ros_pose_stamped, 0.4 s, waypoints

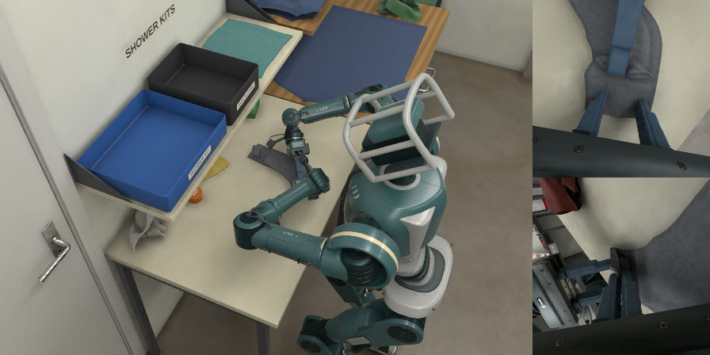R 367 -193 815, -46 68 -58, 32 -48 -82, 4. L 328 -161 802, 29 -44 -85, -83 -55 0, 38. Base. Camera -55 982 2255, 28 -59 -76, -91 -41 -1
right_pose: {position: {x: 0.3671, y: -0.1931, z: 0.8147}, orientation: {x: -0.849, y: -0.260, z: 0.136, w: 0.440}}
right_gripper: {position: 0.0041}
left_pose: {position: {x: 0.3278, y: -0.1611, z: 0.8022}, orientation: {x: 0.848, y: -0.455, z: 0.240, w: 0.130}}
left_gripper: {position: 0.0382}
base: {forward: 0.0000, left: 0.0000, turn_left: 0.000}

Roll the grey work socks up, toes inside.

right_pose: {position: {x: 0.3662, y: -0.1913, z: 0.8167}, orientation: {x: -0.849, y: -0.260, z: 0.136, w: 0.440}}
right_gripper: {position: 0.0161}
left_pose: {position: {x: 0.3278, y: -0.1611, z: 0.8002}, orientation: {x: 0.850, y: -0.451, z: 0.239, w: 0.129}}
left_gripper: {position: 0.0383}
base: {forward: 0.0000, left: 0.0003, turn_left: 0.000}
